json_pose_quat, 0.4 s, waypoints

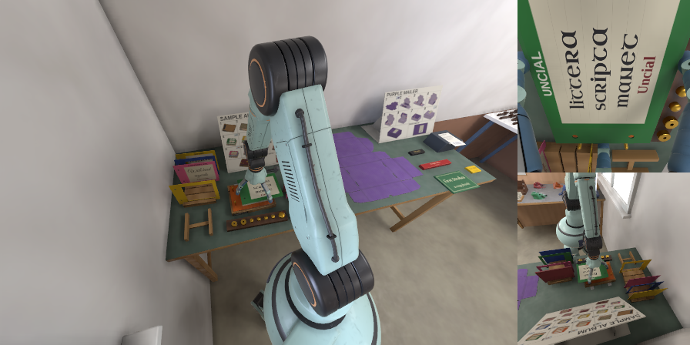R 372 -154 65, -1 0 -100, -51 86 0, 142, tips 0 -89 142, 78 44 142, -76 44 143. Base. Head -43 50. Camera 27 157 731, 47 -45 -76, -69 -73 0
{"arm": {"position": [0.372, -0.154, 0.065], "rotation": [0.002, 0.267, -0.964, -0.001], "gripper": 0.142, "thumb": [0.000, -0.089, 0.142], "index": [0.078, 0.044, 0.142], "middle": [-0.076, 0.044, 0.143]}, "base": [0.000, 0.000, 0.000], "head": [-0.757, 0.865]}

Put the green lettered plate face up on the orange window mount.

{"arm": {"position": [0.383, -0.133, 0.064], "rotation": [0.002, 0.262, -0.965, -0.001], "thumb": [0.001, -0.085, 0.144], "index": [0.074, 0.041, 0.144], "middle": [-0.075, 0.043, 0.144]}, "head": [-0.755, 0.865]}
